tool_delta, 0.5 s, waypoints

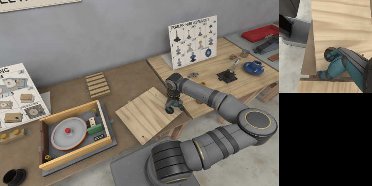R 211 649 400, 69 71 -14, -69 71 15, 35, tips 12 15 104, 18 63 105, 4 63 103. Base. Camera 1483, 0 78 63, 100 0 0

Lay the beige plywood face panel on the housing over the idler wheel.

R499497505502491490499t500501500i500500500m501500502
